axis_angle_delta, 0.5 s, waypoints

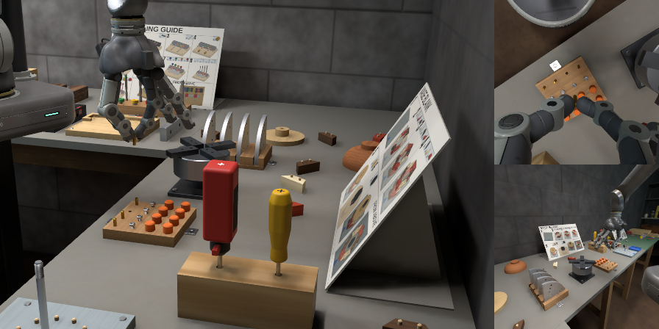R 445 79 183, 1 2 -100, 17 98 2, 1, tips 0 -14 175, 30 105 172, 0 10 177, -30 105 172. Camera 1241 -630 478, -57 76 -33, 80 61 3

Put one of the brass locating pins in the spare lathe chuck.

position: -0.8 12.1 0.7; rotation: 1.00 -0.02 -0.06 1.3; gripper: 0.1; thumb: 0.0 0.8 -0.3; index: 0.0 -0.1 0.0; middle: 0.0 -1.3 -0.6; ring: 0.0 -0.1 0.0
